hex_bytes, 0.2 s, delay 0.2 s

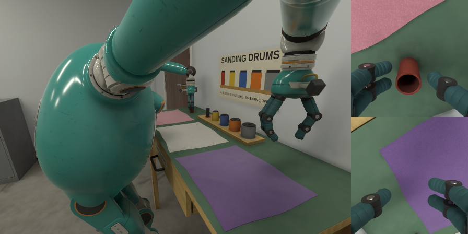R 259 160 368, -1 100 0, -100 -1 9, 44, tips 0 -31 145, 12 30 147, -12 30 147. L 101 257 1121, 1 100 0, 18 0 98, 43, tips 0 30 145, 12 -29 146, -12 -30 146. Base. Camera 1160, -1 28 96, 100 5 0

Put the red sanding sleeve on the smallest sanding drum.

800800800800800800A65800800800800800800800800800800800800800800800D73800796800800863800800870800800800800
